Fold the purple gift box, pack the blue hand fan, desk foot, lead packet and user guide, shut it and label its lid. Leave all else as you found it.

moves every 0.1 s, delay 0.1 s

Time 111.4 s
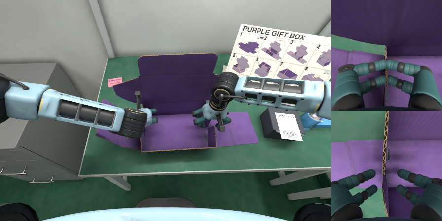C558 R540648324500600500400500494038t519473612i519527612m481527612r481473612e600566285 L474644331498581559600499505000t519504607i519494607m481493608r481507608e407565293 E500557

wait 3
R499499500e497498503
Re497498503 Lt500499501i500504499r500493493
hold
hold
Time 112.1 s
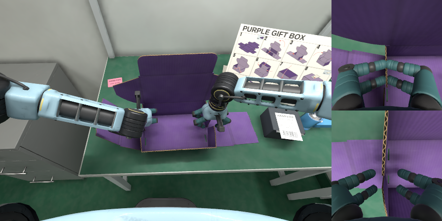C558 R540648324500600500400500494038t519473612i519527612m481527612r481473612e600566285 L474644331498581559600499505000t519504607i519494607m481493608r481507608e407565293 E500557

R502508498t500503498i500498498m500497498r500502498
R504516497500499500500
R503517497t500503498i500498498r500502498 Lt500499500m500507494
R501512498t500503499i500497499m500497499r500503499
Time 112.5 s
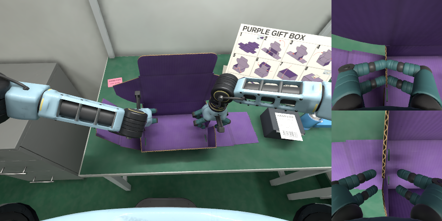C558 R541650324500600500400500494035t519475610i519526610m481525610r481474611e600566285 L474644331498580559600499505000t519504607i519493607m481493608r481507608e407565293 E500557

R499506499t500504499i500496499m500497499r500503499
R499503499t500505499i500496499m500494499r500504499
R499502499t500505500i500494500r500506500
R499501499t500505500i500495500m500495500r500505500
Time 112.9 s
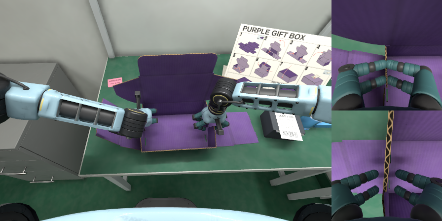C558 R541653324500600500400500493027t519479609i519522609m481522609r481477609e600568285 L474644331498580559600499505000t519504607i519493607m481493608r481507608e407565293 E500557

R498501499t500505500i500495500m500495500r500505500
Rt500505500i500495500m500495500r500505500
R498500499t500505500i500495500m500495500r500505500
Rt500505500i500495500m500495500r500505500
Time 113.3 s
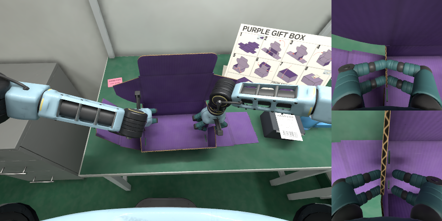C558 R540654324500600500400500493015t519485609i519516609m481516609r481483609e599568285 L474644331498580559600499505000t519504607i519493607m481493608r481507608e407565293 E500557

R499500499t500505500i500495500m500495500r500500499
Rt500505500i500495500m500495500r500499500
R499501500t500505500i500495500m500495500
R499502500t500505500i500495500m500495500r500499500
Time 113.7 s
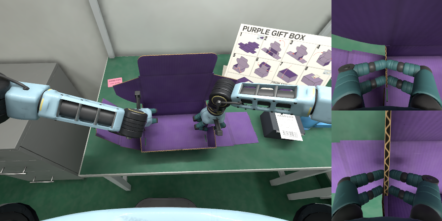C558 R540654324500600500400500493003t519491609i519511609m481510609r481485609e599568285 L474644331498580559600499505000t519504607i519493607m481493608r481507608e407565293 E500557

R500504500t500500499i500499500m500499500r500501500
R500506501t500501498i500497497m500498498r500504498
R500509502t500503496i500494494m500496496r500507496
R499511503t500505497i500492494m500494495r500508495 Lr500492493
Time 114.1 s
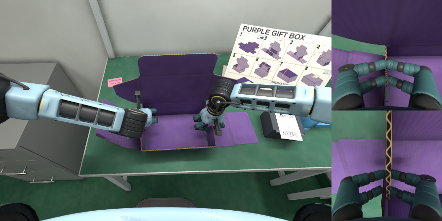C558 R540655324500600500400500493000t519493609i519509609m481506609r481486609e599569286 L474644331498580559600499505000t519504607i519494607m481493608r481507608e407565293 E500557

R499512503i500493495
R499512504i500494496m500497498r500503498
R500511504m500498499r500503499
R499510504m500498500r500503500
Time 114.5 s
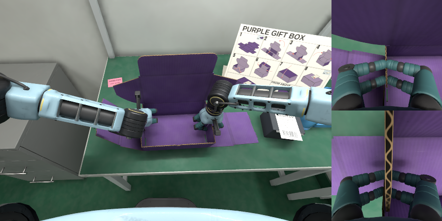C558 R540657326500600500400500493000t519494608i519508608m481504605r481489606e597570287 L474644332498580559600499505000t519504607i519494607m481493608r481507608e408565294 E500557

R494507502 L494504501
R489505501 L488504501499501501500
R482503501500501500500 L481504503e487494494
R477503501 L475504504499501501500
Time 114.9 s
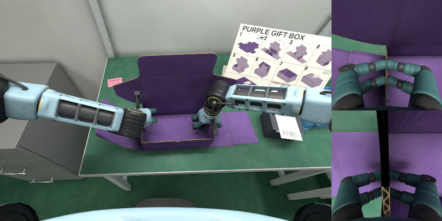C558 R538659327500600500400500493000t519494608i519508608m481504605r481489607e595571288 L473644332498580559600499504000t519505607i519494607m481493608r481507608e406565293 E500557

R474503501500501500500 L470504505
R471503500500501500500 L466504505499501501500
R471503500500501500500 L465504505t500496498i500504497m500505496r500493495
R472502500500502500500 L466505505
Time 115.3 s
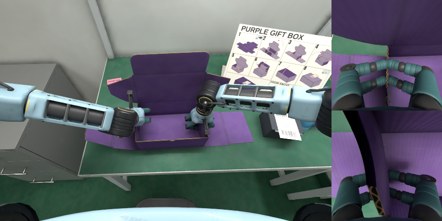C558 R531660328500600500400500494000t519494608i519508608m481504605r481489607e588573291 L467644333499580559600499503000t519506608i519496607m481494607r481507608e400563290 E500557

R475502500 L470505505499500500500
R479502500 L475505505499500500500
R486502500 L482505504
R493502499 L489505502r500495497
